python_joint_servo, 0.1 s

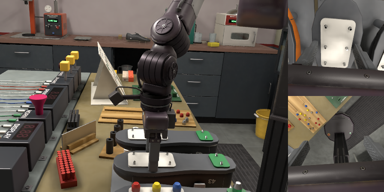R joints 148 11 -101 98 -84 55 174, 376 24 589, 0 0 -100, 0 -100 0, 110. L joints 10 102 -99 62 -1 39 126, 70 778 147, 0 0 -100, 63 -78 0, 71. Torso joints 938. Base. Camera -238 1269 487, 54 -78 -32, -81 -58 5
right.servo_j([2.575, 0.199, -1.761, 1.707, -1.463, 0.966, 3.039])
right.gripper.move(0.110)
left.servo_j([0.174, 1.772, -1.720, 1.086, -0.022, 0.673, 2.204])
left.gripper.move(0.071)
torso.move(0.938)
base.move(0.000, 0.000, 0.000)

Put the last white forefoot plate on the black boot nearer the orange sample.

right.servo_j([2.575, 0.205, -1.761, 1.711, -1.463, 0.966, 3.038])
left.servo_j([0.159, 1.829, -1.694, 1.135, -0.037, 0.682, 2.128])
left.gripper.move(0.031)
